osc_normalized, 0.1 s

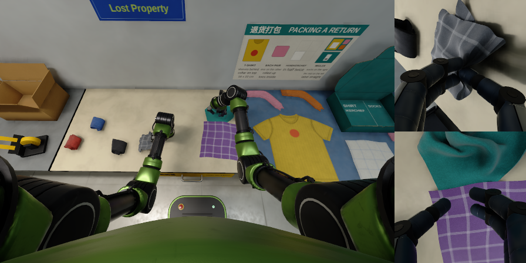R 637 -117 911, 17 -2 -98, -13 -99 0, 23, tips 0 -20 145, 12 19 147, -12 20 147. L 488 250 846, -6 67 -74, 10 -74 -67, 0, tips 0 7 144, 12 -5 146, -12 -6 145. Base. Head 0 62. Camera 99 0 1694, 47 0 -88, 0 -100 0

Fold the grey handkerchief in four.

[0.000, 0.000, 0.000, 0.000, 0.000, 0.000, 0.63, 0.000, 0.000, 0.000, 0.000, 0.000, 0.000, 0.000, 0.000, 0.000, 0.011, -0.036, -0.015, 0.000, 0.000, 0.000, 1.00, 0.000, 0.000, 0.000, 0.000, 0.000, 0.000, 0.000, 0.000, 0.000, 0.000, 0.000, 0.000, 0.000, 0.000]
